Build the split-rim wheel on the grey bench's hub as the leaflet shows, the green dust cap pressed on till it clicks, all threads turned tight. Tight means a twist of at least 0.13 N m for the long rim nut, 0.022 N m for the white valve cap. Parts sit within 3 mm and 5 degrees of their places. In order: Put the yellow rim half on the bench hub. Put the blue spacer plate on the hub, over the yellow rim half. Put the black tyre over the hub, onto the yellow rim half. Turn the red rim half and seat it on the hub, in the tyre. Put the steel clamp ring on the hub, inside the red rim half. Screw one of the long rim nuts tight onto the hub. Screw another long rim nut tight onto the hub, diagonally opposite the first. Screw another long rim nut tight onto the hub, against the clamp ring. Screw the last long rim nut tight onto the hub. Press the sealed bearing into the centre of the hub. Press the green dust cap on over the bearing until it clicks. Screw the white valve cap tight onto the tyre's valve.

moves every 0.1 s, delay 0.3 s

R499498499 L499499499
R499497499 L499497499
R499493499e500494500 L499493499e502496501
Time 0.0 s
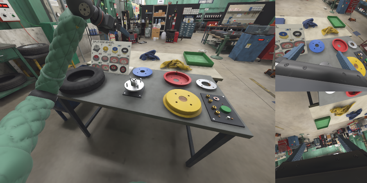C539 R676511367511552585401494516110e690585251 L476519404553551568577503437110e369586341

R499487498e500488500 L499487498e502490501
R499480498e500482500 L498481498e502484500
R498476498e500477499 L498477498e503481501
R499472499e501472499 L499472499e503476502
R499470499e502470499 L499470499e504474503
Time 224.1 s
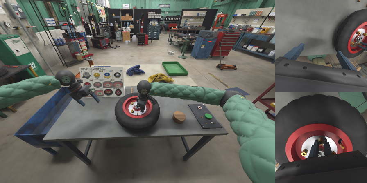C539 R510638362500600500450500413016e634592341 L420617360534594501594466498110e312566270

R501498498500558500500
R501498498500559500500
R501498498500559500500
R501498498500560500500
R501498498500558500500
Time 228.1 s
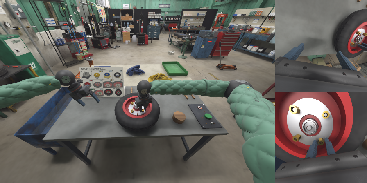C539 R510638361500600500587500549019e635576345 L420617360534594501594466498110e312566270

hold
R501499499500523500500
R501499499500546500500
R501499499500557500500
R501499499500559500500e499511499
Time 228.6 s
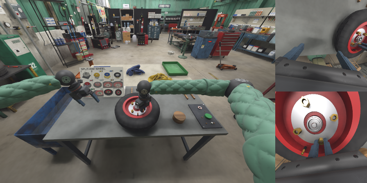C539 R510638361500600500578500563018e635575345 L420617360534594501594466498110e312566270

R501499499500558500500
R501499499500559500500
R501499499500559500500
R501499499500559500500
R501499499500560500500e497512499
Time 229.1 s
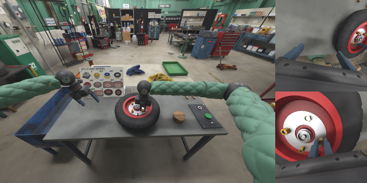C539 R510638361500600500595500468018e635580344 L420617360534594501594466498110e312566270

R501499499500559500500
R501499499500558500500
R501499499500559500500
R501499499500559500500
R501499499500559500500
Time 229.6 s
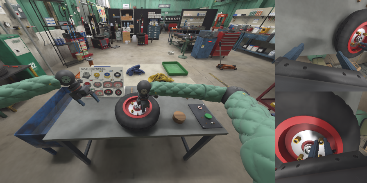C539 R510638362500600500521500402018e635586343 L420617360534594501594466498110e312566270

R501498499500559500500
R501498499500559500500e495513498
R501498499500559500500
R501498498500558500500
R501498498500559500500
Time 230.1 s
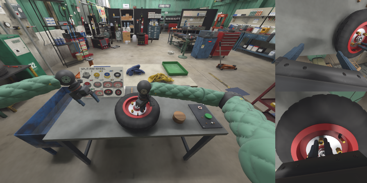C539 R510638362500600500426500433018e634594341 L420617360534594501594466498110e312566270

R501498498500559500500
R501498498500560500500
R501498498500559500500
R501498498500559500500e494516496
R501498499500559500500
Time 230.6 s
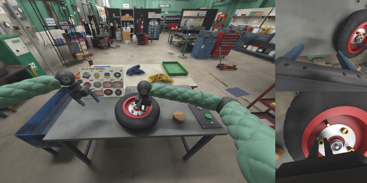C539 R510638361500600500404500529018e633602338 L420617360534594501594466498110e312566270

R501498499500558500510
R500498499500539500509
R500499498500518500500
R500499499
R501499499500498500500
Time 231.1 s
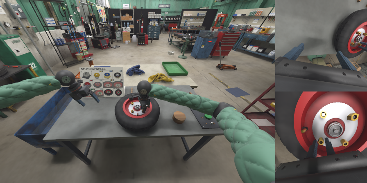C539 R510638362500600500474500597028e630611335 L420617360534594501594466498110e312566270

R501499500500481500500
R501499499500459500500
R501498499500445501500
R501498499500442501500
R501499499500442500500
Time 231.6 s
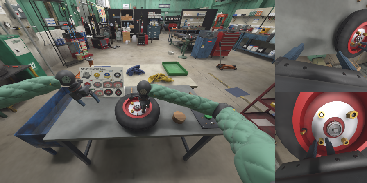C539 R510639362500600500465500594027e630611335 L420617360534594501594466498110e312566271

R501499499500440500500e502480508
R501499499500441500500
R501498499500441500500
R501498499500442501500
R501498499500442501500
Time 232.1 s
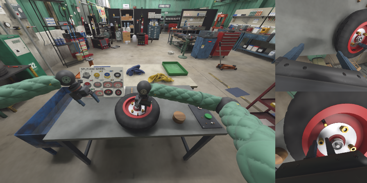C539 R510639362500600500402500518027e632602338 L420617360534594501594466498110e312566271

R501498499500441500500
R501499499500441500500
R501498500500440500500e500484506
R501499499500441500500
R501498499500441500500
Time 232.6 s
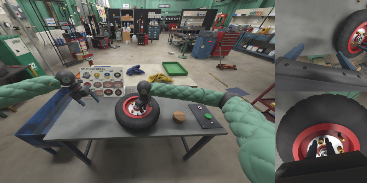C539 R510638361500600500434500425027e634594341 L420617360534594501594466498110e312566271

R501499499500440501500
R501499499500442501500
R501499499500442500500
R500498499500441500500e499486505
R500498499500441500500
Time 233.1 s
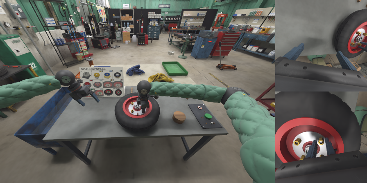C539 R510638362500600500532500405027e635587342 L420617360534594501594466498110e312566270

R501498499500442500500
R501499499500441500500
R501499499500442500500
R501499499500441500500
R501499499500441500473e497489504
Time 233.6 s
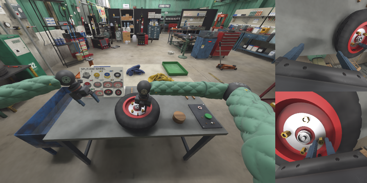C539 R510638361500600500598500479027e635580344 L420617360534594501594466498110e312566270

R501498499500455500500
R501498499500478500500
hold
hold
hold
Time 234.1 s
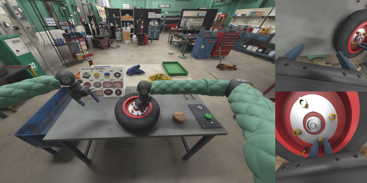C539 R510638361500600500577500564018e635575345 L420617360534594501594466498110e312566270

hold
hold
R501497498
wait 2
R501497498500522500500
R500497498500545500500
R501497498500558500500
R501497499500558500500
R501497499500557500500e499510499
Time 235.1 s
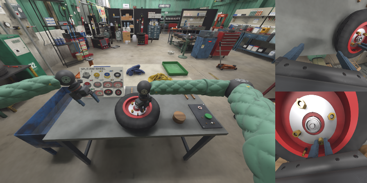C539 R510638361500600500587500549018e635575345 L420617360534594501594466498110e312566270

R501497499500558500500
R501497499500558500500
R501497499500558500500
R501497499500557500500
R501497498500557500500
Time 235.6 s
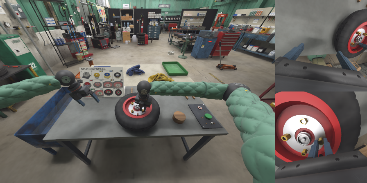C539 R510639361500600500588500452018e635581344 L420617360534594501594466498110e312566270

R501497498500558500500e497511499
R501497498500558500500
R501497498500559500500
R501497498500559500500
R501497498500560500500
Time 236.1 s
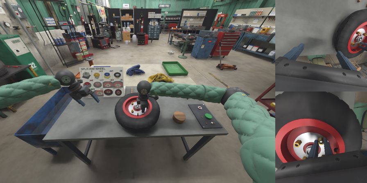C539 R510638361500600500504500400018e635587342 L420617360534594501594466498110e312566270

R501497498500561500500
R501497498500561500500
R501497498500561500500e496514497
R501497498500561500500
R501497498500561500500
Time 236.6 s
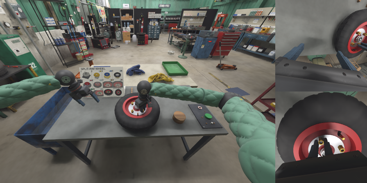C539 R510638361500600500416500446018e634595340 L420617360534594501594466498110e312566270

R501497499500548500500
R501497499500526500500
hold
hold
hold
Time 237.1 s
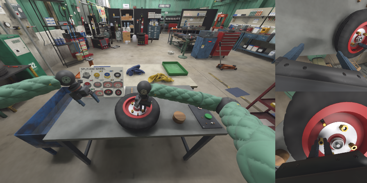C539 R510639361500600500407500537016e633602338 L420617360534594501594466498110e312566270

R501497499500517500500
R501497499500532500500e499502501
R501497499500527500500e499496503
hold
hold
hold
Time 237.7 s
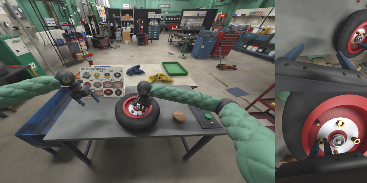C539 R510639361500600500419500559016e632604338 L420617360534594501594466498110e312566270

R501497499500517500500
R501497499500532500500
R501497499500526500500
hold
hold
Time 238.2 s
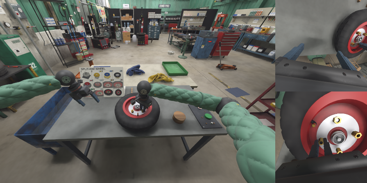C539 R510639361500600500430500572016e632603338 L420617360534594501594466498110e312566270

hold
R501497498500518500500
R501497498500533500500
R501497498500527500500
R501497498500512500500
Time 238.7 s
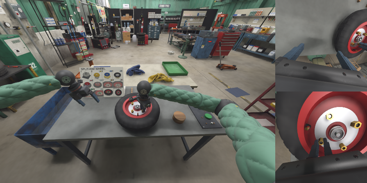C539 R510639361500600500448500586016e632605337 L420617360534594501594466498110e312566270

hold
hold
R502497498500502500510
hold
hold
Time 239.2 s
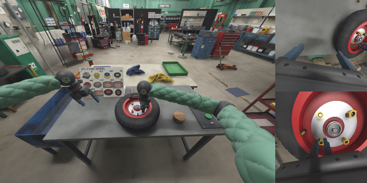C539 R510639361500600500477500597017e631608336 L420617360534594501594466498110e312566270

R501498499
R501498500
R501493500
R503485500500499500500
R508476501502497501500
